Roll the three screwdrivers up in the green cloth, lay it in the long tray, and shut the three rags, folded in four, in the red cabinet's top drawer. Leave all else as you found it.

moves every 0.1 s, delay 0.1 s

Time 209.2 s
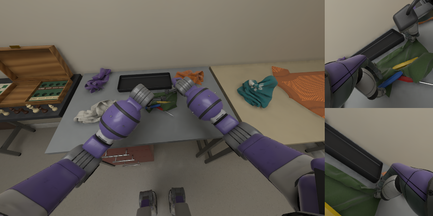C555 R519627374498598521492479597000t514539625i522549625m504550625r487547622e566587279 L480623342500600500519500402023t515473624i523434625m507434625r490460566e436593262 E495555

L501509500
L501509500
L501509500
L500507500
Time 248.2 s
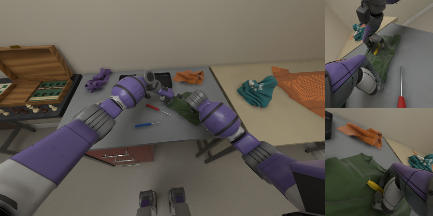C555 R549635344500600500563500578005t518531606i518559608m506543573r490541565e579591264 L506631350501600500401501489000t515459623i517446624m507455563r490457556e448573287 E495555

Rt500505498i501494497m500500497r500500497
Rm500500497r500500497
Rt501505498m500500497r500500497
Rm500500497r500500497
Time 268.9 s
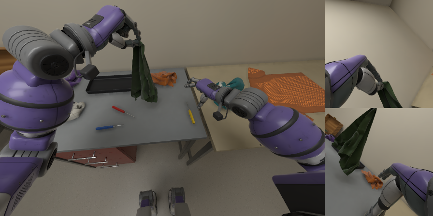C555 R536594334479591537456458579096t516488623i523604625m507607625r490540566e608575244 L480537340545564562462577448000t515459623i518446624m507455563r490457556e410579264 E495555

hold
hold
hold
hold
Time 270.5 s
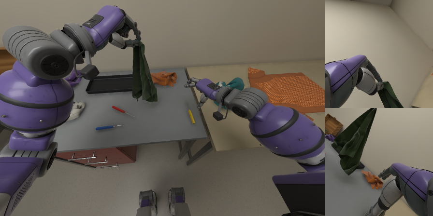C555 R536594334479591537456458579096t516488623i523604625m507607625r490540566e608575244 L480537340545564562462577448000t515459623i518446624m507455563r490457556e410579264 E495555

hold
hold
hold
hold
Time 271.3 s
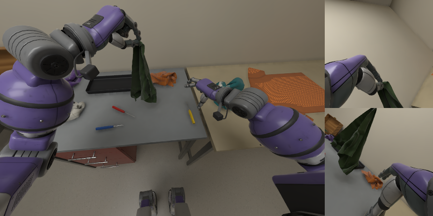C555 R536594334479591537456458579096t516488623i523604625m507607625r490540566e608575244 L480537340545564562462577448000t515459623i518446624m507455563r490457556e410579264 E495555

hold
hold
hold
hold
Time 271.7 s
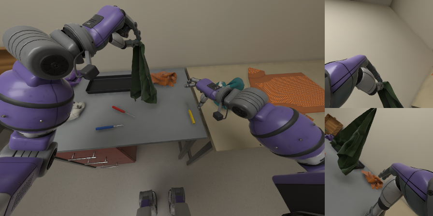C555 R536594334479591537456458579096t516488623i523604625m507607625r490540566e608575244 L480537340545564562462577448000t515459623i518446624m507455563r490457556e410579264 E495555

hold
hold
hold
hold
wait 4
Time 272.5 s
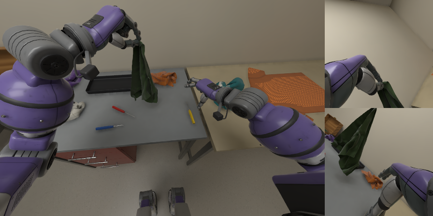C555 R536594334479591537456458579096t516488623i523604625m507607625r490540566e608575244 L480537340545564562462577448000t515459623i518446624m507455563r490457556e410579264 E495555

hold
hold
hold
hold
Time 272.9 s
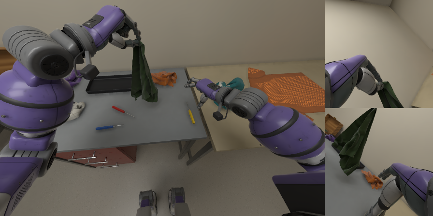C555 R536594334479591537456458579096t516488623i523604625m507607625r490540566e608575244 L480537340545564562462577448000t515459623i518446624m507455563r490457556e410579264 E495555

hold
hold
hold
hold
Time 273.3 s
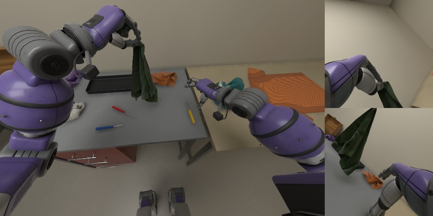C555 R536594334479591537456458579096t516488623i523604625m507607625r490540566e608575244 L480537340545564562462577448000t515459623i518446624m507455563r490457556e410579264 E495555

hold
hold
hold
Re505492503
Re512481508
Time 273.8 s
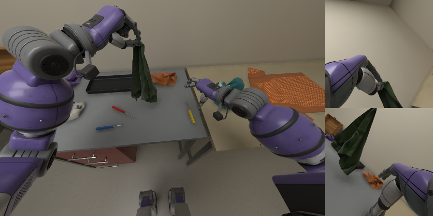C555 R536594334479591537456458579096t516488623i523604625m507607625r490540566e608575244 L480537340545564562462577448000t515459623i518446624m507455563r490457556e410579264 E495555

Re516474511
Re515473511
Re513473511
Re511474511
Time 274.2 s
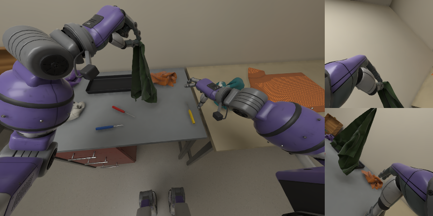C555 R536594334479591537456458579096t516488623i523604625m507607625r490540566e613566248 L480537340545564562462577448000t515459623i518446624m507455563r490457556e410579264 E495555

Rt500502501i500498501m500498500e509478510 L500500500500499500500
R500500499499501502500t499507501i500492501m500492500 L500500500499498500500
R498500498499503505500t499512501i500488500m500488500 L500500500498496501500
R497500497499505507500t500513501i500490500m500488500 L500501499498494501500
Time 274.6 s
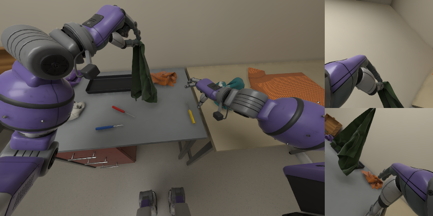C555 R536594334478590537457457580093t515492624i523598626m507601625r490540566e617558251 L480537340543565562463576446000t515459623i518446624m507455563r490457556e410579265 E495555

R496500497498507509500i500491499m500488500 L500501499497493501500
R495500497498508510500i500489500m500488500 L501501500496492502500
R495501496498508510500t500503498i500489500m500488500 L501500500496492502500
R495501496498508510500t500508499i500488500m500488500 L500501500497492502500
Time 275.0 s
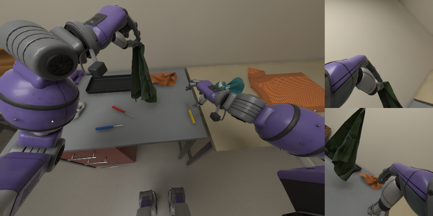C555 R533594332470588537472455585066t515504625i523584625m507585625r490540566e615563248 L480537339535569563468573439000t515459623i518446624m507455563r490457556e414579268 E495555

R495501496499507510500t500510500i500488500m500488500 L500501500497492502500
R495501496499507510500t500512500i500489500m500488500e492514490 L500501500496492502500
R495501496498508509500t500511500i500495500m500495500 L500501500496492501500
R495500496498508509500t500510500i500497500m500496500 L501501500497492501500
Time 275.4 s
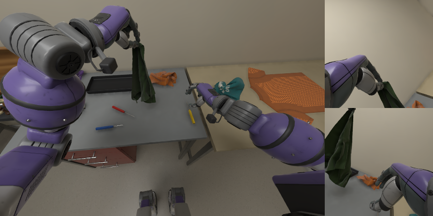C555 R531594331461584539488454588039t515516625i523569626m507570625r490540566e612569244 L479538340526573563474569432000t515459623i518446624m507455563r490457556e418579272 E495555

R494501496498508510500t499500500i500498500 L500502500497492502500
R494501496498508510500t500503499i500495499m500495499r500500499 L500501500496492502500
R494501496499507510500t500504500i500499500m500499500r500500501 L500501500496492502500
R494501496499507510500t500504500i500499500m500499500r500500501 L501501500496492501500
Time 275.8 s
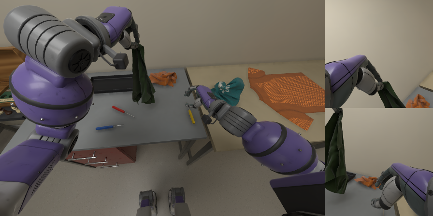C555 R528594329454579541505456590029t515522624i523565625m507566625r490540565e607577239 L479539340517576562481564426000t515459623i518446624m507455563r490457556e422577275 E495555

R494501496498508510500t500507499i500498499m500498499r500500499 L500501500497492501500
R494500496498508509500t499500500i500501500m500501500r499500500 L500502500497493501500
R493501496498508509500t500501500 L499502501497493501500
R493502496498507510500r500500501 L500501501496493500500
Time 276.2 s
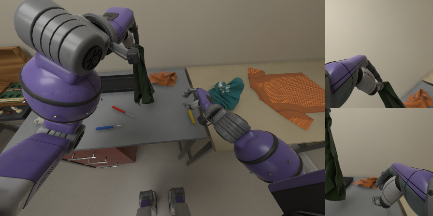C555 R526594328448573545521460589024t515526624i523565625m507566625r490540566e600585233 L479540340509580560488561421000t515459623i518446624m507455563r490457556e426576279 E495555

R493503495498507510500 L500501500496492500500
R492503495499508510500 L500501500497492500500
R492503495499508510500 L500502500497493500500
R492504495498508510500e476513485 L499502500497493500500
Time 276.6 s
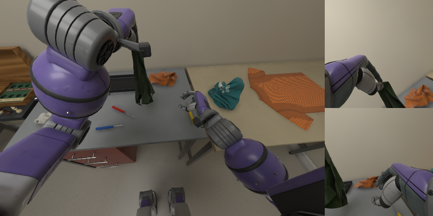C555 R522595326443565550537466587026t515527624i523567625m507567625r490540566e590593227 L478540340503582557498557418000t515459623i518446624m507455563r490457556e430574282 E495555

R492504495498507509500 L500501500497493501500
R492504495498507509500 L500502501496492501500
R492503496498508510500 L500502501497493500500
R492504496498508510500 L500502500497493500500
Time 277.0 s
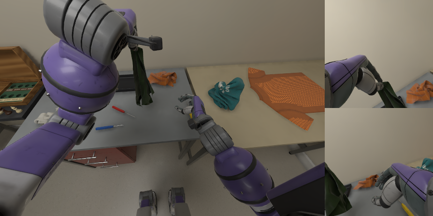C555 R519596324440559554550475583025t515527624i523567625m507567625r490540566e579597220 L478541340497585552506552415000t515459623i518446624m507455563r490457556e434572285 E495555

R492504496499508510500 L501501500497493500500e513498504
R493504496498508510500 L506497502499494499500t503477489e549517495
R494504496498507510500e480503489 L502501501498493500500e585534478
R495504497499506508500e489502494 L497508499496493501500e567527478
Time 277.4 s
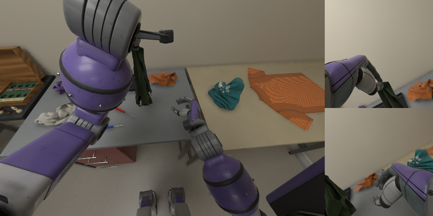C555 R516598323438551560563486577025t515527624i523567625m507567625r490540566e567600213 L479541340493587549515550415000t515459623i518446624m507455563r490457556e444573286 E495555

R495502497499505506500e492501497 L497509499497495501500e524510489
R493502498499503504500e493501498 L497507500e496503497
R493503498499502503500e495500498 L498508501e490503498
R495503498499502503500e497500499 L500508500e489503498
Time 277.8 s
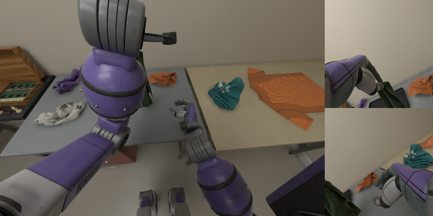C555 R513599322438547563568492573025t515527624i523567625m507567625r490540566e563601211 L478544339490588546519547414000t515459623i518446624m507455563r490457556e460580280 E495555

R497503498500503503500e498500500 L501508500e489503498
R496503498500503503500 L500509500e489504497
R495502498499502503500e498500500 L499510500e489504497
R495502499499502503500e500501502 L500511500e489504496
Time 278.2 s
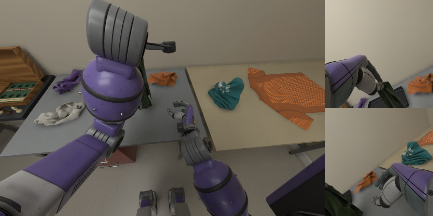C555 R511600321439544565571496570025t515527624i523567625m507567625r490540566e561601210 L478548340490588546519547414000t515459623i518446624m507455563r490457556e455582279 E495555

R497503499500502503500e500501502 L500511500e489504496
R497502499500502503500e500500502 L500509500e492504496
R498501499499502502500e502500503 L500507500
hold
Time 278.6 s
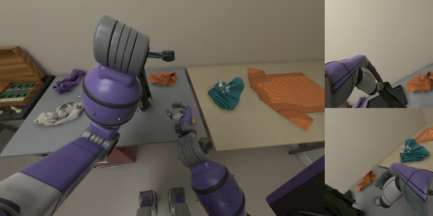C555 R510601320439542567573499568025t515527624i523567625m507567625r490540566e561601211 L478552340490588546519547414000t515459623i518446624m507455563r490457556e451584278 E495555

R500501501500500500500 L500502500
hold
R500500500 L500500500
hold
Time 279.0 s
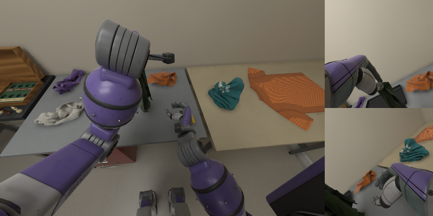C555 R510601321439542567574500568025t515527624i523567625m507567625r490540566e561601212 L478553340490588546519547414000t515459623i518447624m507455563r490457556e450584277 E495555

hold
hold
hold
hold
hold
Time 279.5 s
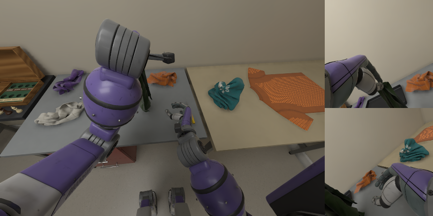C555 R510601320439542567574500568025t515527624i523567625m507567625r490540566e561601211 L478553340490588546519547414000t515459623i518447624m507455563r490457556e450584277 E495555

hold
hold
hold
hold
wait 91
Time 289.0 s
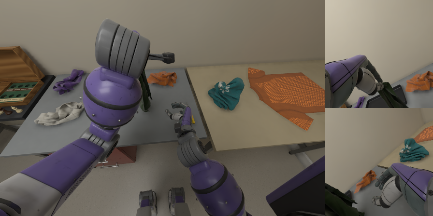C555 R510601320439542567574500568025t515527624i523567625m507567625r490540566e561601212 L478553340490588546519547414000t515459623i518447624m507455563r490457556e450584277 E495555

hold
hold
hold
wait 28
R496501504e502502509
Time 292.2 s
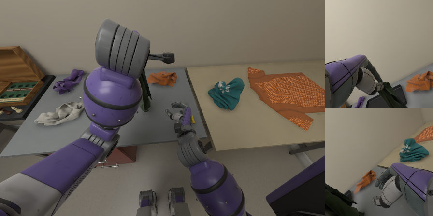C555 R510601320439542567574500568025t515527624i523567625m507567625r490540566e561601211 L478553340490588546519547414000t515459623i518447624m507455563r490457556e450584277 E495555

R491503508e502504518
R486506512500501500500e499505523
R483507514e496505525
R482507515500502500500e494504527
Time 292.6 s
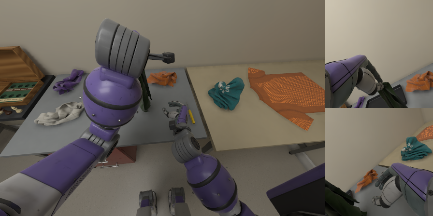C555 R505603324439542567574500567025t515527624i523567625m507567625r490540566e562603217 L478553340490588546519547414000t515459623i518447624m507455563r490457556e450584277 E495555

R482507515e494504528
R482507515500501500500e494503528
R482507516500501500500e494502528
R482507515500501500500e493500527
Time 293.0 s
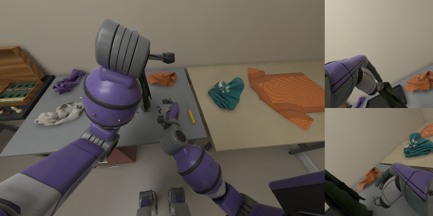C555 R498606331441542569576500565025t515527624i523567625m507567625r490540566e559604229 L478553340490588546519547414000t515459623i518447624m507455563r490457556e450584277 E495555

R483507515499501500500e492499526
R487505512499501500500e492500518
R490504509500501500500e491500511
hold
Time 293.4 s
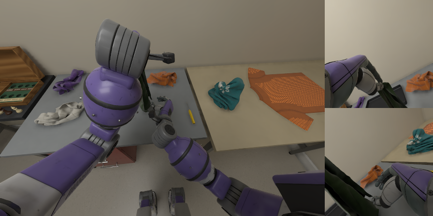C555 R491608337442542570577500564025t515527624i523567625m507567625r490540566e556604239 L478553340490588546519547414000t515459623i518447624m507455563r490457556e450584277 E495555

R498500501
hold
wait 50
R498501503
R495501507
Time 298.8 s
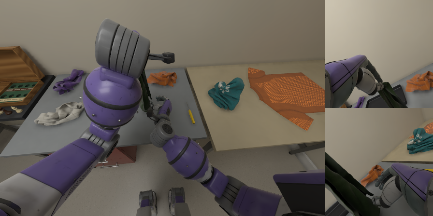C555 R490609337442542570577500564025t515527624i523567625m507567625r490540566e554604240 L478553340490588546519547414000t515459623i518447624m507455563r490457556e450584277 E495555

R493501510
R492501512
R493501513
R494500514
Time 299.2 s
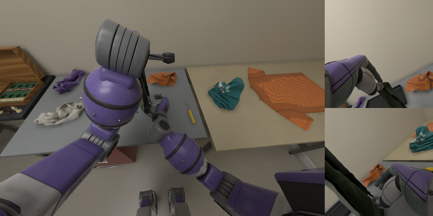C555 R487609342442542570577500564025t515527624i523567625m507567625r490540566e551604243 L478553340490588546519547414000t515459623i518447624m507455563r490457556e450584277 E495555

R496500512
R497500509
hold
hold
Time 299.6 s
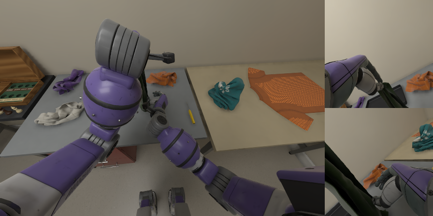C555 R486609347442542570577500564025t515527624i523567625m507567625r490540566e548604247 L478553340490588546519547414000t515459623i518447624m507455563r490457556e450584277 E495555

hold
hold
hold
hold
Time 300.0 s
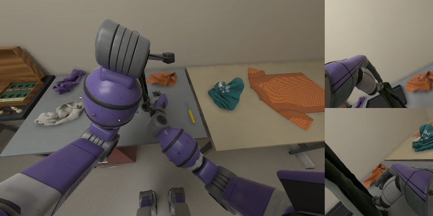C555 R486609347442542570577500564025t515527624i523567625m507567625r490540566e548604247 L478553340490588546519547414000t515459623i518447624m507455563r490457556e450584277 E495555

hold
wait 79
R498499500
R496499499
R494500498
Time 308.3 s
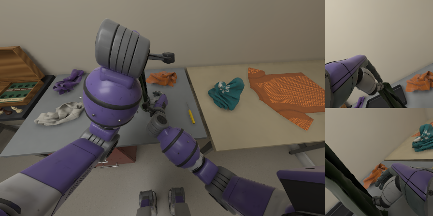C555 R485609346442542570577500564025t515527624i523567625m507567625r490540566e548604247 L478553340490588546519547414000t515459623i518447624m507455563r490457556e450584277 E495555

R494500497e498500502
R494500498
R495499498
hold
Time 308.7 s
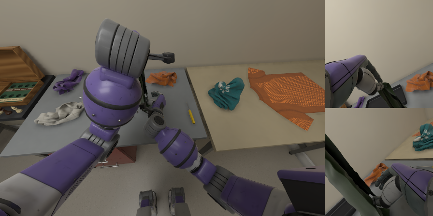C555 R483609346442542570577500564025t515527624i523567625m507567625r490540566e547603248 L478553340490588546519547414000t515459623i518447624m507455563r490457556e450584277 E495555

hold
hold
hold
hold
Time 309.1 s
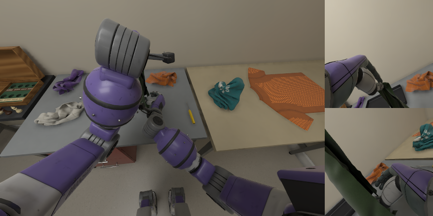C555 R482609345442542570577500564025t515527624i523567625m507567625r490540566e546603247 L478553340490588546519547414000t515459623i518447624m507455563r490457556e450584277 E495555

hold
hold
hold
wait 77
R499501502
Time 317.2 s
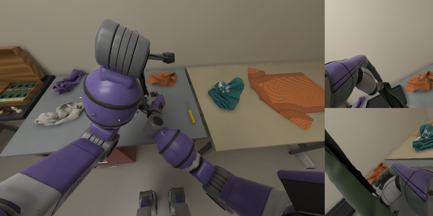C555 R482609345442542570577500564025t515527624i523567625m507567625r490540566e546603247 L478553340490588546519547414000t515459623i518447624m507455563r490457556e450584277 E495555

R498501504
R497500506
R497500505
R498501503
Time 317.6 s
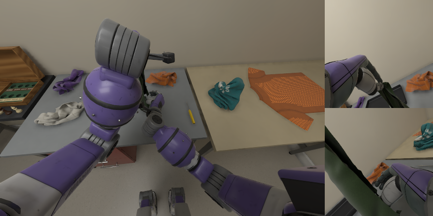C555 R481609347442542570577500564025t515527624i523567625m507567625r490540566e545603249 L478553340490588546519547414000t515459623i518447624m507455563r490457556e450584277 E495555

hold
hold
hold
hold
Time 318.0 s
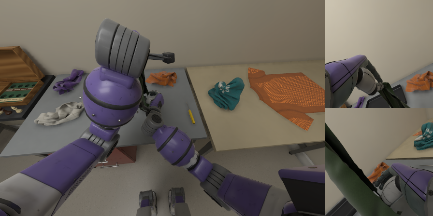C555 R481609347442542570577500564025t515527624i523567625m507567625r490540566e544603249 L478553340490588546519547414000t515459623i518447624m507455563r490457556e450584277 E495555

Rt500504500i500496500m500496500
Rm500495500
Rt500504500i500495500m500495500
Rt500504500i500495500m500495500
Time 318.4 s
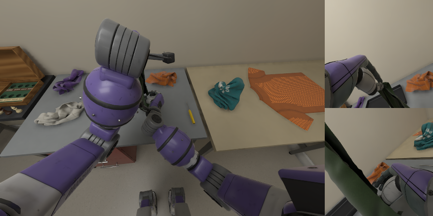C555 R481609347442542570577500564018t515530624i523563625m507563625r490540566e544603249 L478553340490588546519547414000t515459623i518447624m507455563r490457556e450584277 E495555

Ri500495500m500495500
Rt500503500i500495500m500495500
Rt500504500i500495500m500495500
Ri500495500m500495500
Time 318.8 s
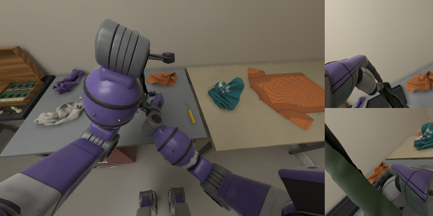C555 R481609347442542570577500564008t515534624i523557626m507557625r490540566e544603249 L478553340490588546519547414000t515459623i518447624m507455563r490457556e450584277 E495555

Rt500504500i500495500m500495500
Rt500504500i500494500m500495500
Rt500504500i500494499m500494500
Rt500504500i500495499m500495500
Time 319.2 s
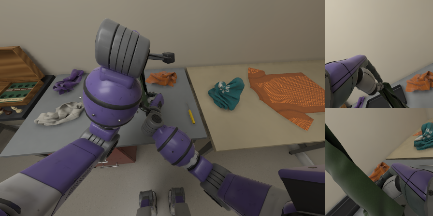C555 R481609347442542570577500564000t515538624i524551626m507551626r490540566e544603249 L478553340490588546519547414000t515459623i518447624m507455563r490457556e450584277 E495555

Rt500505500
Rt500507500
Rt501511496i498495498m499493496r500500499
Rt502522491i497490496m498488493r500500497
